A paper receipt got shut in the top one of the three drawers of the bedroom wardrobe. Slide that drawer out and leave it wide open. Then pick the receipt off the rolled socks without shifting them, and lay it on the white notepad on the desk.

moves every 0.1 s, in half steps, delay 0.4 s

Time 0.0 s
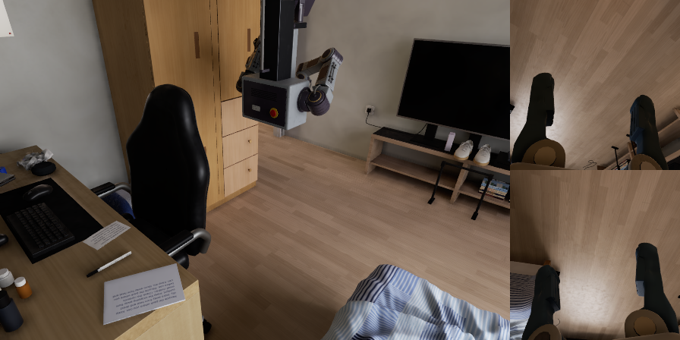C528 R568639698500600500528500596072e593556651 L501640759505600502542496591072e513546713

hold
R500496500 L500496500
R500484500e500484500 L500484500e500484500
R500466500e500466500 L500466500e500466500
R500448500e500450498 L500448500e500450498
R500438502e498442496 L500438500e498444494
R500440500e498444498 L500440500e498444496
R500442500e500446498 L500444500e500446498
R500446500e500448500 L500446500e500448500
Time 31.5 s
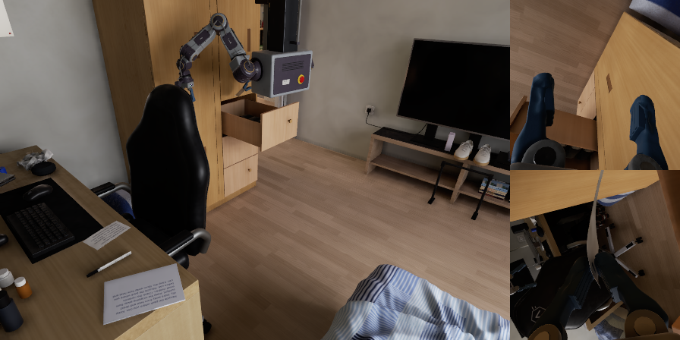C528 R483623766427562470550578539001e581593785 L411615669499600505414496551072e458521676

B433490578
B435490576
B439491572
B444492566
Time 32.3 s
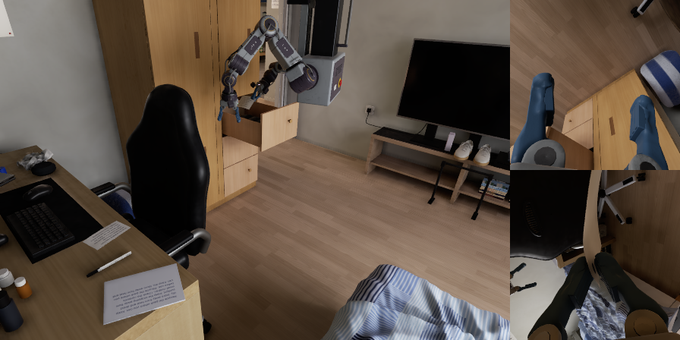C528 R499623704448562441528578557001e578593765 L477615586496600504400496509072e516521612

B484499519
B494500508
B499505507
B500514515
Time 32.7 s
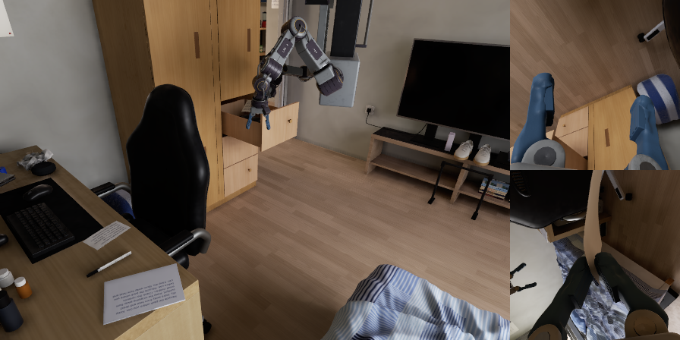C528 R511623686457562434519578560001e579593758 L507615565496600504400496493072e542521598

B499525527
B498535538
B497544547
B496551556
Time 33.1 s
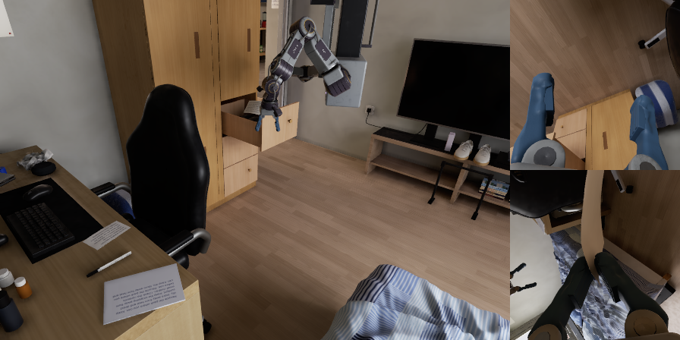C528 R513623681460562432516577561001e579593756 L514615561496600504401496489072e548521594

B495558563
B494563569
B493566572
B493567574
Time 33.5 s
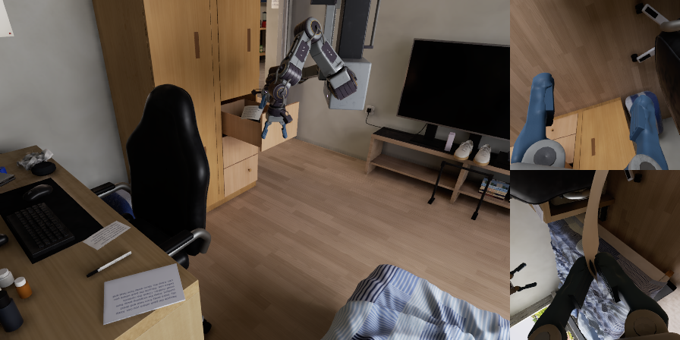C528 R508623657467562428510578562001e566593738 L522615537495600503402496479072e552521574

B493568574
B494567573
B494564570
B495559565
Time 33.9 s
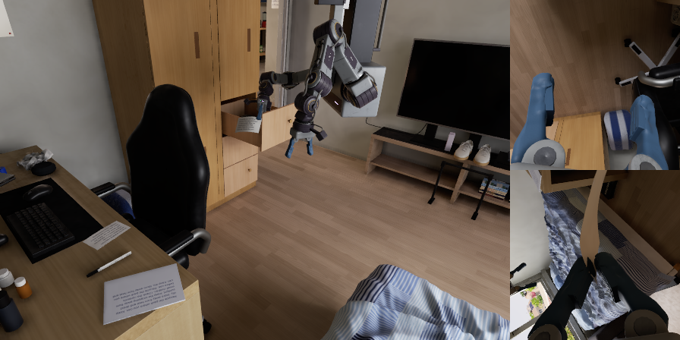C528 R506623609482562423497578563001e546593701 L544615495495600502409496460072e566521538

B495552558
B496545550
B497537541
B499528531
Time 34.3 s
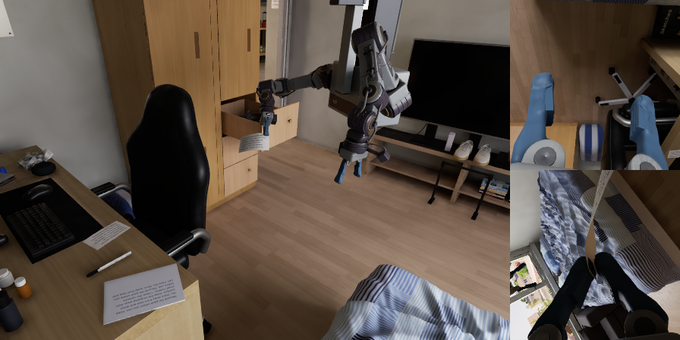C528 R515623559500562421483578561001e534593657 L577615455494600501420496441072e589521502

B500518520
B500508509
B504502503
B512501505
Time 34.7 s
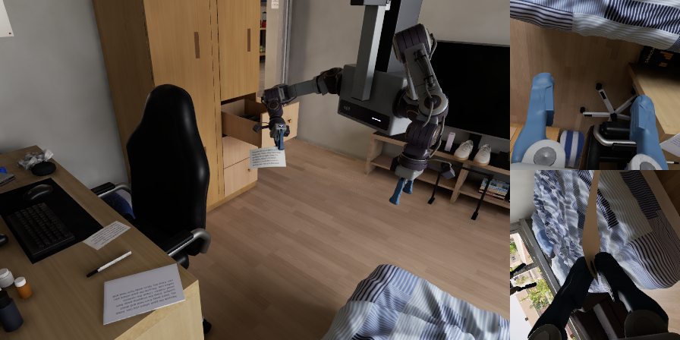C528 R528623525512562422474578558001e532593625 L605615433494600500430496429072e610521480

B522502511
B531505516
B539507520
B547508524
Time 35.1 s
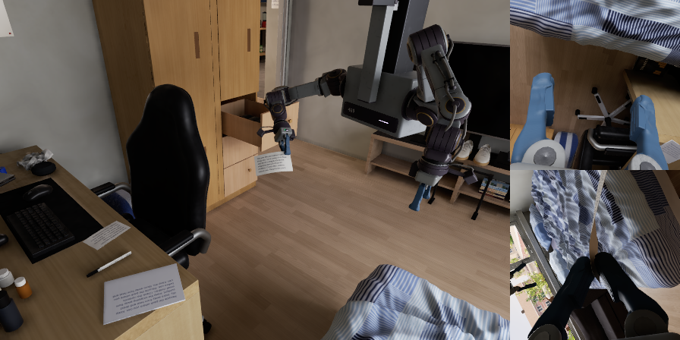C528 R532623517515562423472578557001e531593617 L612615428495600500433496426072e615521475

B553508528
B559509531
B563511533
B567512535
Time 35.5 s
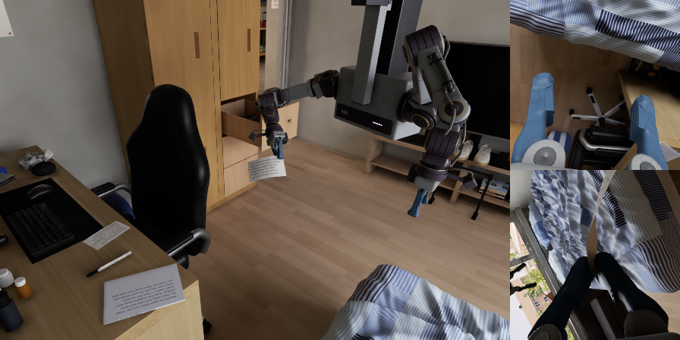C528 R524623506518562423470578555001e519593605 L608615420495600500436496423072e608521467

R500500498 B568512536
B569511536
B568511535
B567511535
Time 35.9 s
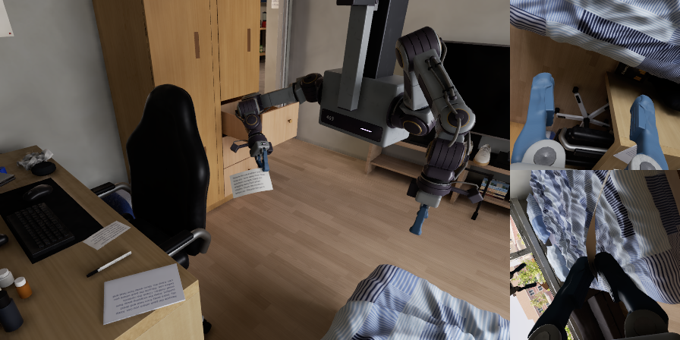C528 R507623476526562426464578552001e490593571 L600615400495600499444496417072e594521444

B564511533
B559510531
B553508528
B547507525
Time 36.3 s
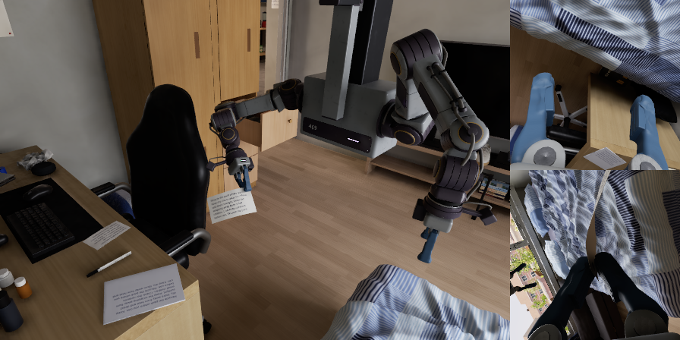C528 R493623444534562429459578548001e466593536 L594615378495600498453496412072e584521421

B540506520
B531505516
B522503512
B513502507
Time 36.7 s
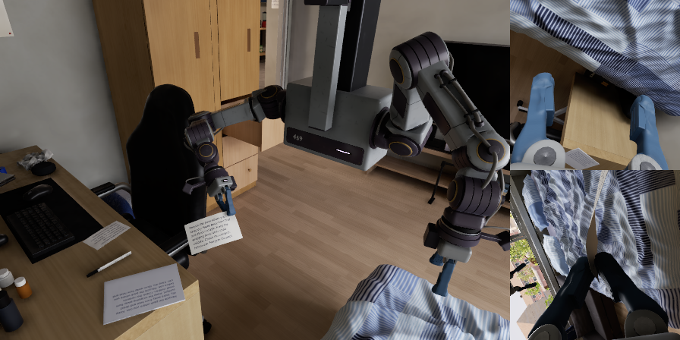C528 R486623419539562432455578544001e453593513 L591615361495600498461496408072e578521407

hold
hold
hold
hold
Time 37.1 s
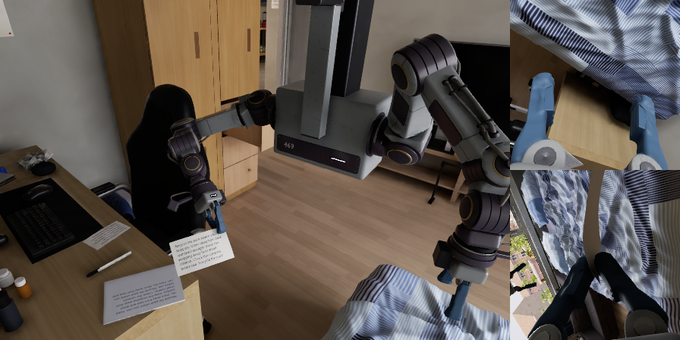C528 R482623402543562434453578542001e444593495 L590615350495600498465496406072e575521395

hold
hold
hold
hold
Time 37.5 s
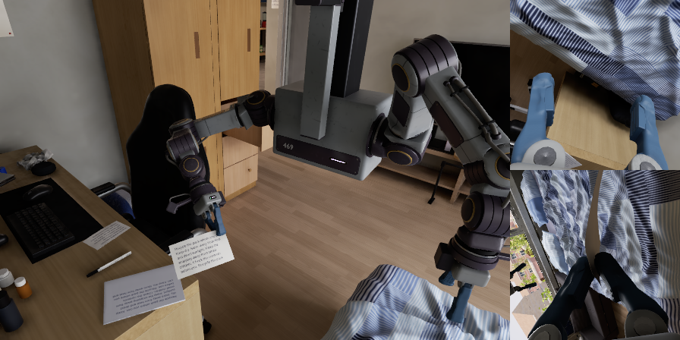C528 R482623402543562434453578542001e444593494 L590615350495600498466496406072e575521394

hold
hold
hold
hold
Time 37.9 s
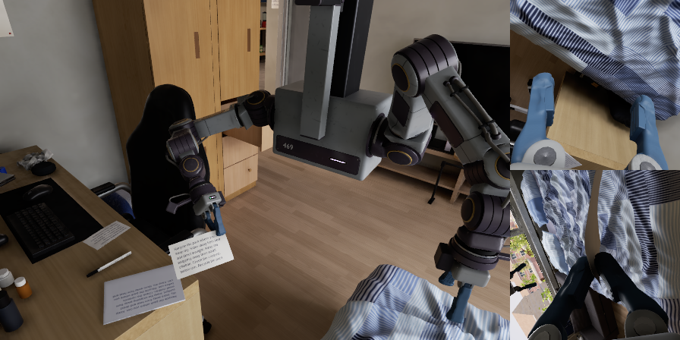C528 R482623401543562434452578542001e444593494 L590615349495600498466496406072e575521394

hold
hold
hold
hold
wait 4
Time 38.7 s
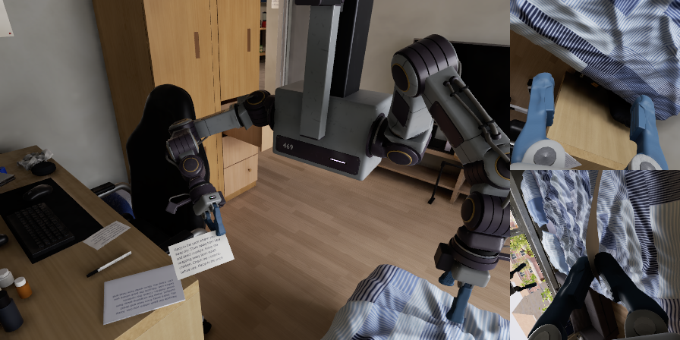C528 R482623401543562434452578542001e444593494 L590615349495600498466496406072e575521394

hold
hold
hold
hold
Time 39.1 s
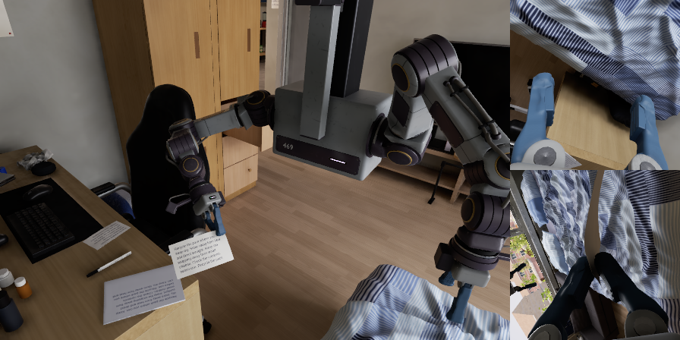C528 R482623401543562434452578542001e444593494 L590615349495600498466496406072e575521394

hold
hold
hold
hold
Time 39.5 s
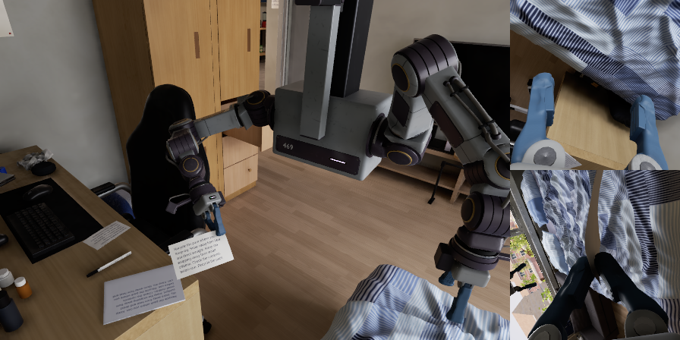C528 R482623401543562434452578542001e444593494 L590615349495600498466496406072e575521394

R480510502502504500500
R458520502502508498500
R426536506504514496500
R404548506506518494500
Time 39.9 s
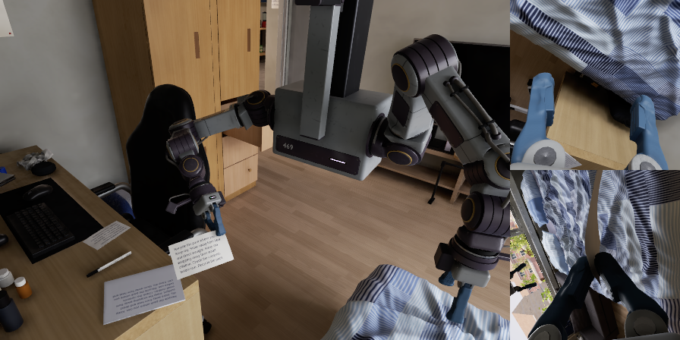C528 R482623401543562434452578542001e444593494 L590615349495600498466496406072e575521394

R386556508508522494500
R380560508508524494500
R378560508510524496500
R378560510510524496500
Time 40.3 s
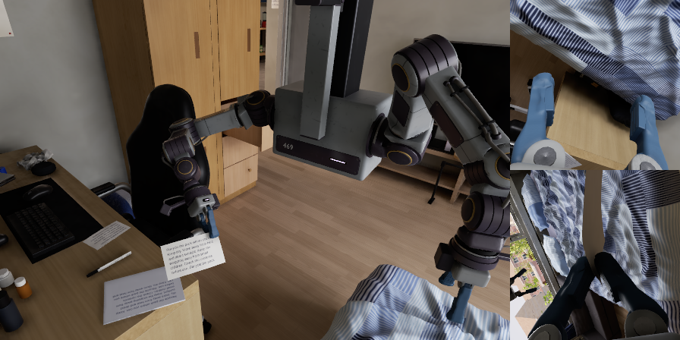C528 R476626402541562433455578544001e444593496 L590615349495600498466496406072e575521394

R380558508508524496500
R386556508508524496500
R406546508506520496500
R430534504506514498500
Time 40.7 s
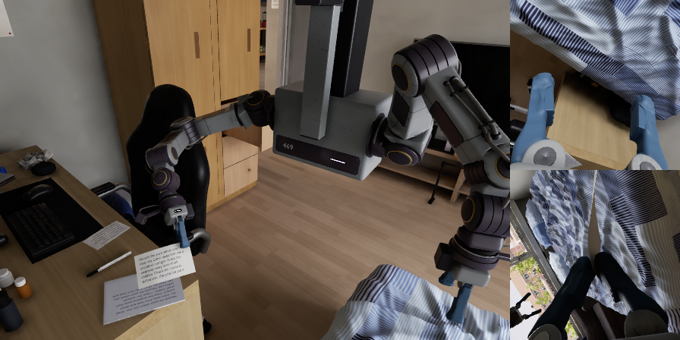C528 R454637403534564431465576554001e444593498 L590615349495600498466496406072e575521394

R458520502504510500500
hold
hold
hold
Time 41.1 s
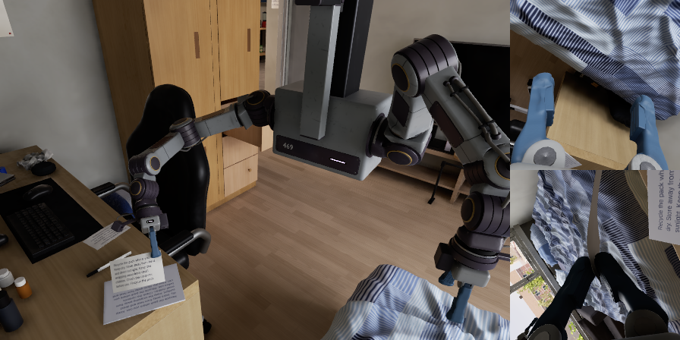C528 R437645405528566430474575561001e444593495 L590615349495600498466496406072e575521394

hold
hold
hold
hold
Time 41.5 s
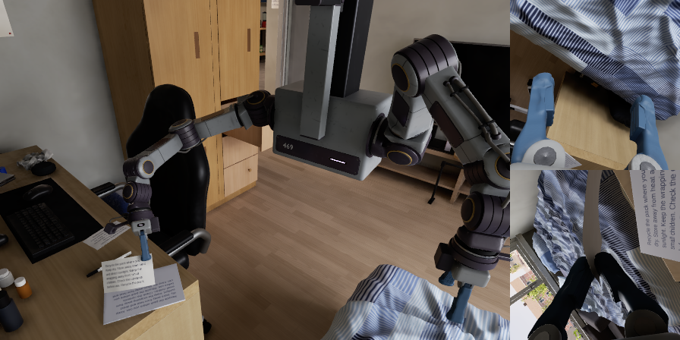C528 R432647405526567430477574563001e444593493 L590615349495600498466496406072e575521394

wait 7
R500502502
R502518508
R504536514e508522506
R506560524
R508574530
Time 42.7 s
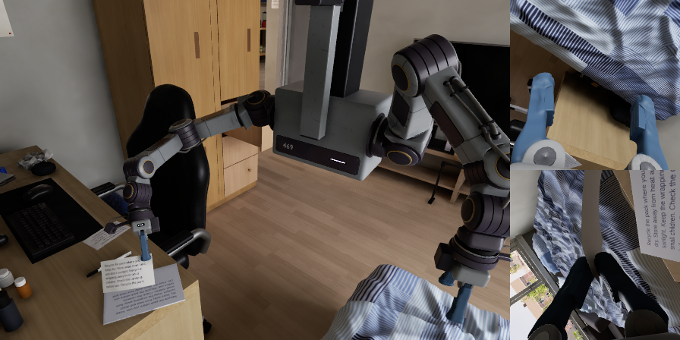C528 R432647405525567430477574563001e444593494 L590615349495600498466496406072e575521394

R508582534
R506578536
R506568534
R504556532
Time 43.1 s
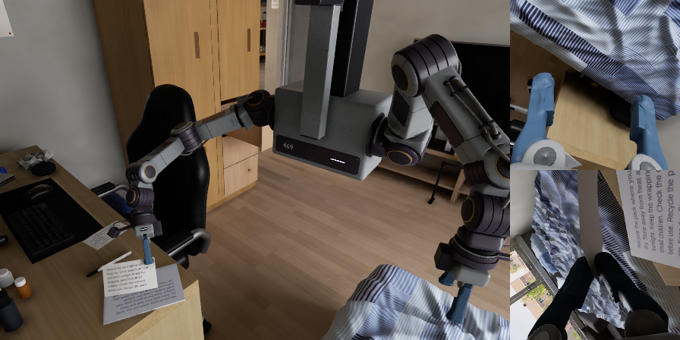C528 R433656408525567430477574563001e445597495 L590615349495600498466496406072e575521394

R502550532
R502546532
R502544532
R502536528
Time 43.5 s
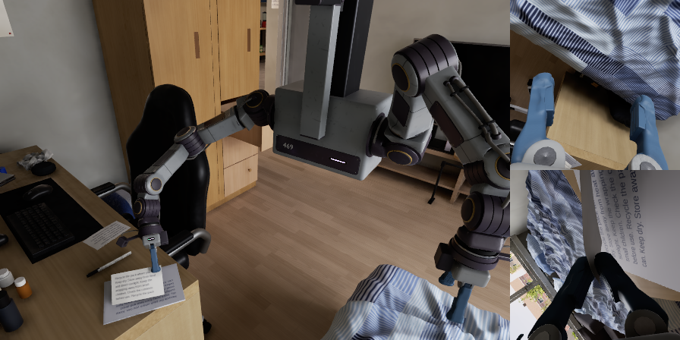C528 R434667413526567430477574563001e447601497 L590615349495600498466496406072e575521394

R500524518
hold
R500504502
hold
